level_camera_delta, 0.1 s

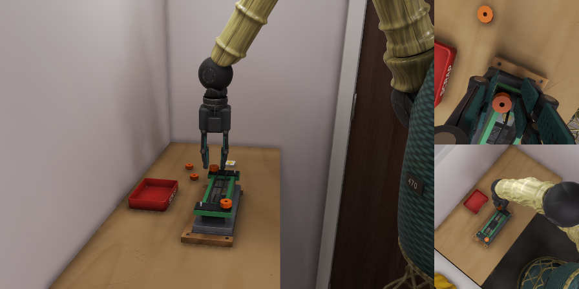R -3 381 946, 0 100 0, 100 0 -4, 32. Camera 1364, 0 34 94, 100 -1 0

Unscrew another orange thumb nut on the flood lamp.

R509500498500555500500
